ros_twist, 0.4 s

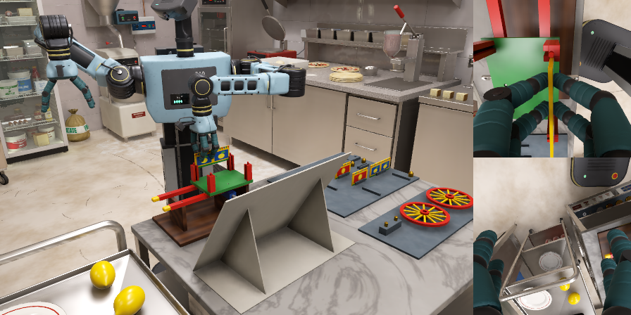R 263 -395 364, 0 0 -100, 0 100 0, 112, tips 19 -66 131, 19 66 131, -19 66 131, -19 -66 131. L 378 -11 193, 3 1 -100, -95 -31 -3, 0, tips 18 6 130, 19 -8 130, -19 -7 131, -19 7 130. Base. Camera 1523 -227 645, -90 25 -37, 28 96 -2

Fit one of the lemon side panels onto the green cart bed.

right_twist: {linear: {x: 0.000, y: 0.000, z: 0.000}, angular: {x: 0.00, y: 0.00, z: 0.00}}
right_gripper: {position: 0.112}
right_thumb: {thumb_x: 0.000, thumb_y: 0.000, thumb_z: 0.000}
right_index: {index_x: 0.000, index_y: 0.000, index_z: 0.000}
right_middle: {middle_x: 0.000, middle_y: 0.000, middle_z: 0.000}
right_ring: {ring_x: 0.000, ring_y: 0.000, ring_z: 0.000}
left_twist: {linear: {x: 0.001, y: 0.000, z: -0.061}, angular: {x: 0.00, y: 0.00, z: 0.00}}
left_gripper: {position: 0.000}
left_thumb: {thumb_x: 0.000, thumb_y: 0.000, thumb_z: 0.000}
left_index: {index_x: 0.000, index_y: 0.000, index_z: 0.000}
left_middle: {middle_x: 0.000, middle_y: 0.000, middle_z: 0.000}
left_ring: {ring_x: 0.000, ring_y: 0.000, ring_z: 0.000}
cmd_vel: {linear: {x: 0.000, y: 0.000}, angular: {z: 0.000}}
